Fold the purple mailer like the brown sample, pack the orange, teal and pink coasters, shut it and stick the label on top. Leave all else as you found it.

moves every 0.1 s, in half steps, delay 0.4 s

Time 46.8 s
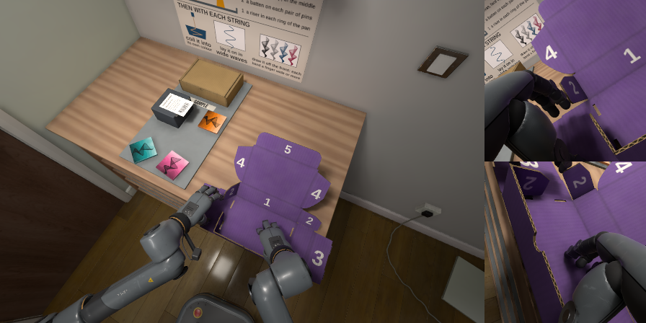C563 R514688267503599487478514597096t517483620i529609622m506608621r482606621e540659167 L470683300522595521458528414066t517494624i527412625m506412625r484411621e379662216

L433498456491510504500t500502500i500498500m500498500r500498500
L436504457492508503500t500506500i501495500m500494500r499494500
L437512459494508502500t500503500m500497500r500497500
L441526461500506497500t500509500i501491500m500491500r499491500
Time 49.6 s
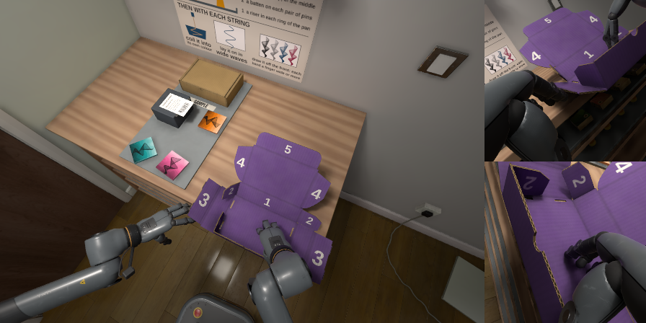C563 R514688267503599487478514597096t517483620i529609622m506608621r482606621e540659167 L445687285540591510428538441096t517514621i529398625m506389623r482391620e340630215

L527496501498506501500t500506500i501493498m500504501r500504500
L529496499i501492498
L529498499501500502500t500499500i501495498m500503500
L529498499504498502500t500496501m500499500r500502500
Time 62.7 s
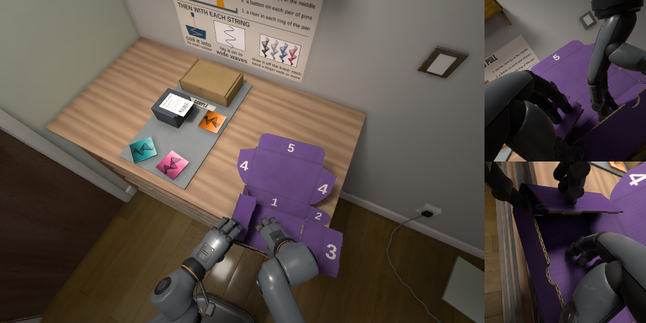C563 R516687269506598483465518592096t516482619i530611620m506612622r482612618e543656173 L488676276539582542456557431042t517481623i527420625m506424624r485428621e389666188

R489506498467520498500m500505498r500504497
R493494497460514499500m500505498
R497476499467508498500t500496498i500502499m500504499r500502498
R500460500478504500500t501499500m500499501
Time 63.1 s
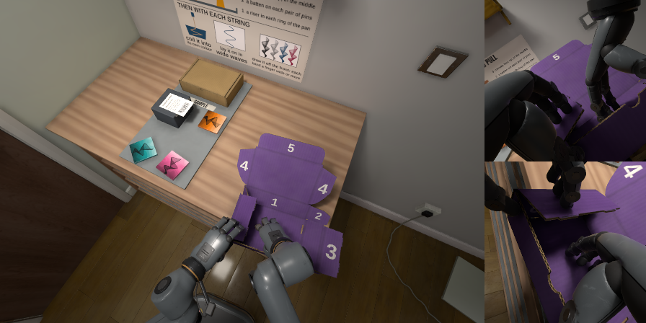C563 R514687269504598479477521595096t517484620i530612620m506612621r482612619e541657174 L488676276539582542456557431043t517482623i527421625m506424624r485428621e388666188

R509448503492504503500t500503501i500499500m500499500
R523450506501506504500t500508503i500497501m500497500r500496503
R552466515508512511500t500504502i500497502m500494503
R580484524514518517500t500502502i500496503m500492505r501495503
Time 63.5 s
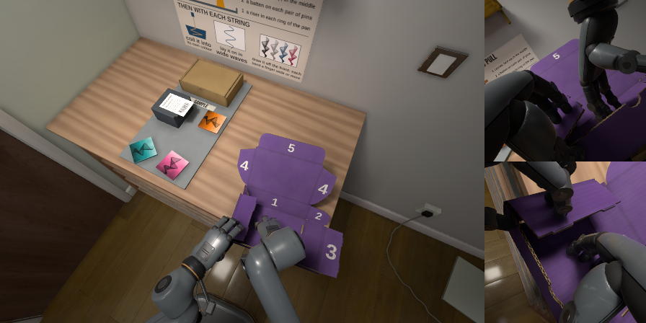C563 R513684268502592461488539592096t516479617i530614618m506619618r481616616e539656183 L488676277539582542456556430043t517482623i527420625m506424624r485428621e388666188

R595498529518522519500t500499501i499493505m500491506r501494503
R599500531521524520500t500503502i500496503m500495503r501494503
R601500530519526521500t500508504i499495503m500495502
R601500530520526522500t500511503i499492502m500493500r501493501
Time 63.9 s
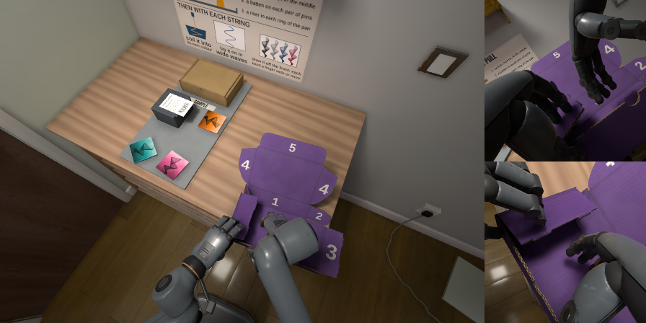C563 R518674270495592461491538592096t517484619i530613619m506616619r481613618e540654186 L488677277539582542456556430044t517482623i527419625m506424624r485428621e389666188

R598504529522526521500t500510503i499489502m500489501r501490500
R594510527521526520500t500507501i499491501m500493500r501489500
R585528524520524518500t500507500m500495500r501491500
R571546521520520518500t500505500i500496500m500496500r500496500
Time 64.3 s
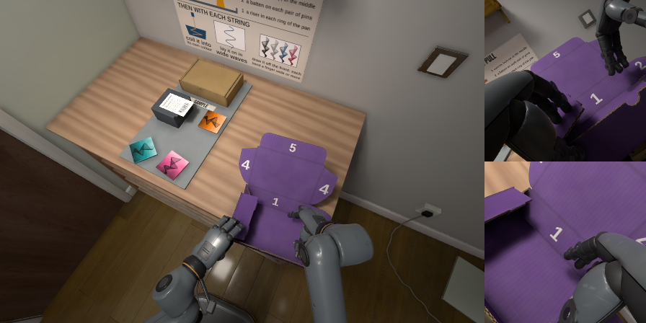C563 R538673277476594476503525597096t517486621i529607623m506607624r482607621e543653181 L488677277538582542456556430044t517482623i527419625m506424624r485428621e389666188

R545548515519510513500t500505500i500496500m500495500r500496500
R516540513517498507500t500502500i500499500m500499500r500499500
R494528509516486501500t500508501i500497500m500498500
R486518508513480498500t500502500i500499500
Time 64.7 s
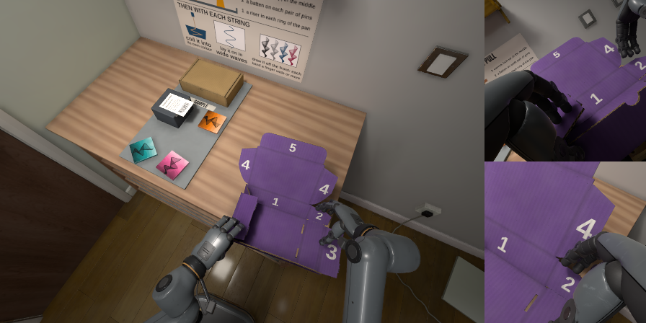C563 R557675283459591497518512598084t517497624i528596625m506598625r483595621e544653180 L488677277538582542456556430044t517482623i527419625m506424624r485428621e389666188

R489510505508486497500t500499500m500498500
hold
R497500500
Rt500499500
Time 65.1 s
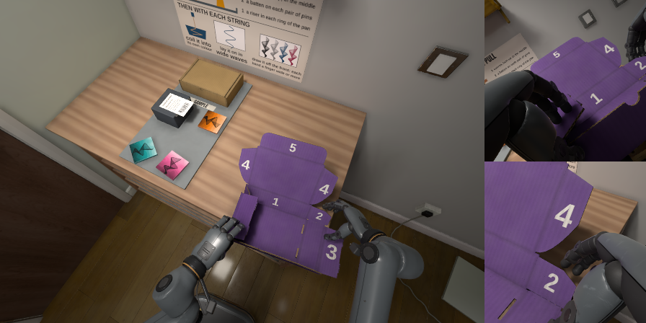C563 R563684287452587508518501598076t517502624i528593625m506595625r483592621e543654180 L488677277538582542456556430044t517482623i527419625m506424624r485428621e389666188

hold
hold
hold
hold
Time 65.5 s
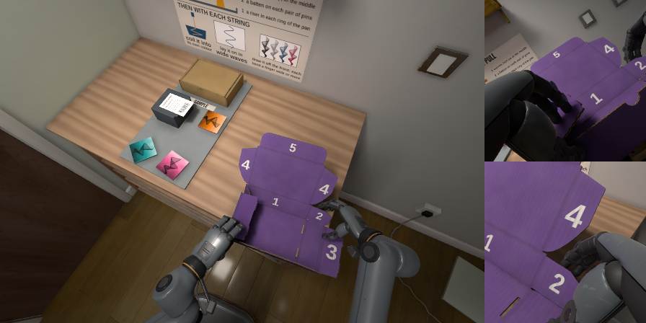C563 R561685287452588508511497599074t517501624i528592625m506593625r483593621e543654180 L488677277539582542456556430044t517482623i527419625m506424624r485428621e389666188

R499500498
hold
R499500498
hold
R500500500
R497504502504494499500t500498500i500502500m500502500r500502500
R489510505514484500500
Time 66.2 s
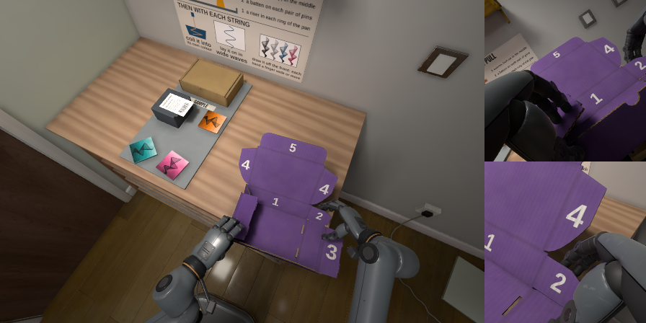C563 R561685287452588508512497599075t517501624i528592625m506593625r483593621e543654180 L488677277539582542456556430044t517482623i527419625m506424624r485428621e389666188

R485516506523478498500t500497500i500504500m500503500r500503500
R485518503529480499500
R487516499528484502500t500499500i500501500m500501500r500501500
R491510497526486502500
R488514494524486500500t499502500r500496500
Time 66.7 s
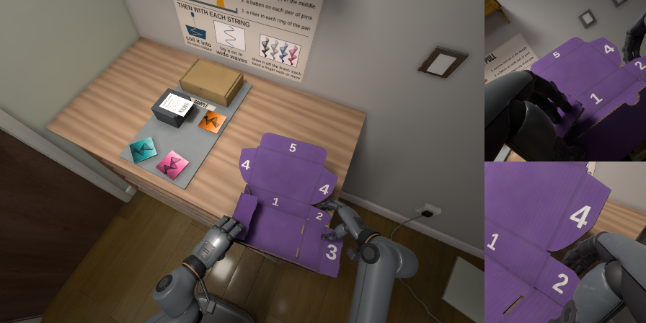C563 R560686287452587509506493600078t517500624i528593625m506594625r483594621e543654180 L488677277539582542456556430044t517482623i527419625m506424624r485428621e389666188

R490516492523486501500t498508501i500499500m500498500r500495500
R487518492522484500500t498514501i500495500m500496500
R484518494522482497500t497516501i500494501m500495500 L501504504
R483516497524478496500t497515500i500493500m500495500r500499500
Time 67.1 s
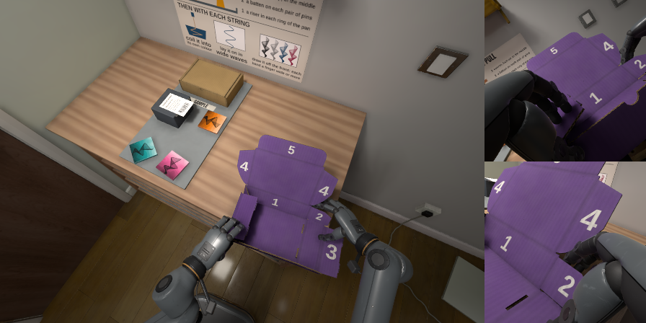C563 R558686288450584520493473596080t519498624i528593625m506596625r483595621e542655179 L488677277538582542455556430043t517482623i527419625m506424624r485428621e389666188

R483514497520474493500t496511499i500492500m500494500r500495500
R487510495517474493500t497508498i499491499m500493499r501493500
R490508492514480495500t497503499m500493500r501491500
R493506493509484496500t498499499
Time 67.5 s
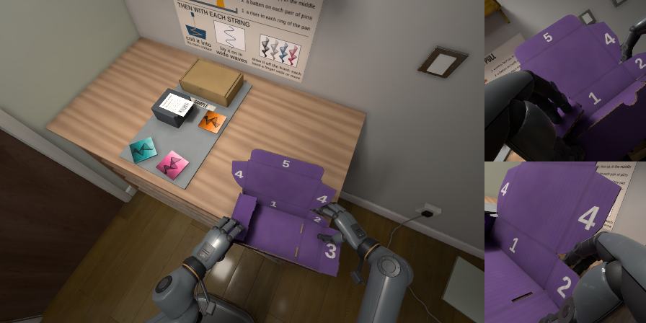C563 R556686286449582526482460590066t521509625i528590626m506592625r483591621e541655178 L488677276538582542455556430043t517482623i527420625m506424624r485428621e388666188

R494502495508486497500t498492500i500497499m500499500r500499500 L503500501
R494502495506490498500t498486501i500502500m500504500r500505500
R497504495502494499500t498484501i500504500m500506500r499507500
Rt498483501
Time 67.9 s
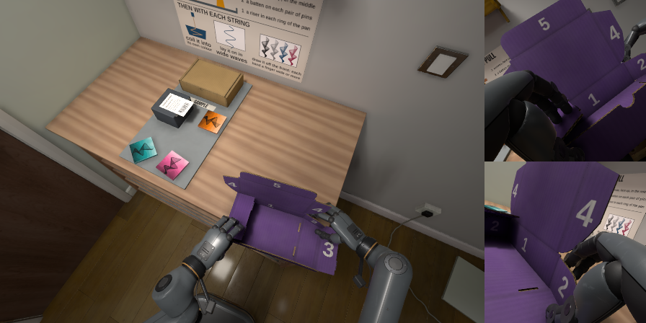C563 R554687285448581528466451580047t519522623i527585625m506585624r484584621e542654180 L487677277538583542455556430044t517483623i526421625m506424624r485428621e388666188

Rt497481500i500504499m500502500
Rt496479499
Rt496476499i500504499
Rt496475498
